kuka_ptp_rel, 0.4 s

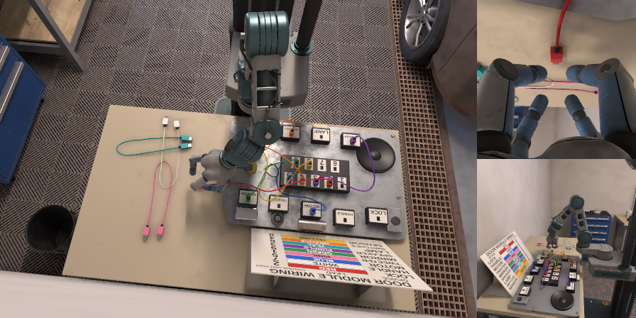R joints -1 -8 7 141 38 24 25, 506 -142 72, 13 -54 -83, 81 -43 41, 42, tips 0 -30 157, 31 0 157, 0 31 157, -30 0 157. Torso joints 593. Base. Camera 830 6 1074, -38 -3 -93, -11 99 1

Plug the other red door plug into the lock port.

PTP_REL {A1 0.30, A2 0.11, A3 1.16, A4 -0.34, A5 -0.22, A6 -0.62, A7 0.14}
GRIP(41.8)
